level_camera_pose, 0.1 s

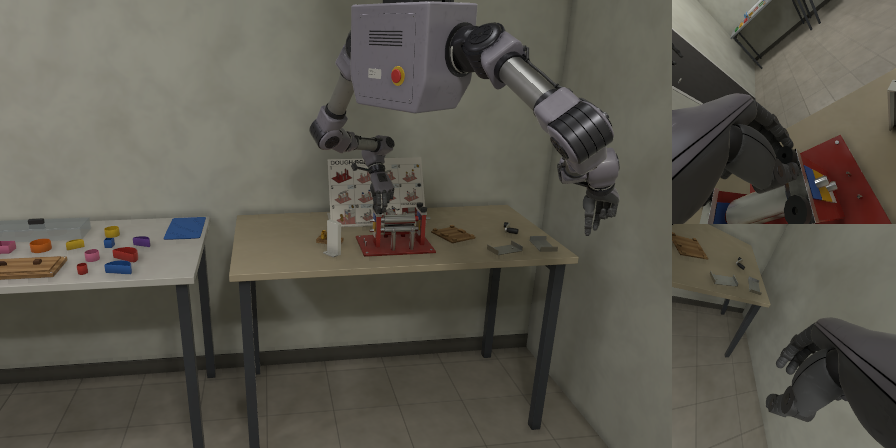R 680 510 1388, 0 100 0, 55 0 84, 36, tips 15 21 125, 23 72 126, 5 72 125, -11 40 66, -27 38 59. L 161 659 1994, 2 100 1, -27 0 96, 18, tips 15 -31 124, 22 -63 125, 5 -63 125, -12 -43 56, -28 -39 51. Base. Camera 822, 0 34 94, 100 0 0
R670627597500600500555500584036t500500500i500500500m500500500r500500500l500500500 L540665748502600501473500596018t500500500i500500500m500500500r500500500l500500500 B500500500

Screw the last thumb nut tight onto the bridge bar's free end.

L540664749500600499509501600003t501485495i499507498m500509497l500499499
